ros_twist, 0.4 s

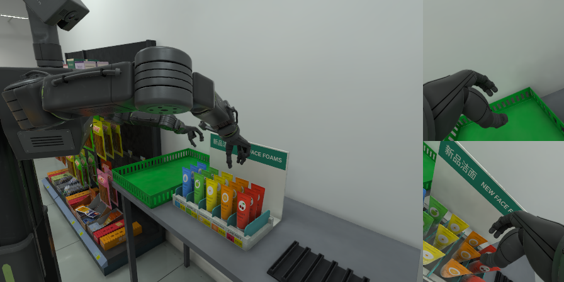R 575 -138 245, 0 0 -100, 90 44 0, 40, tips 12 13 105, 20 66 105, 5 65 106, -8 34 55, -18 33 50. L 575 309 188, 43 -9 -90, -78 -53 -32, 43, tips 13 -11 104, 20 -67 106, 6 -67 105, -8 -34 56, -18 -33 50. Base. Camera 253 -796 535, 32 90 -28, 94 -33 1

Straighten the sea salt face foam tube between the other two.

finished: true
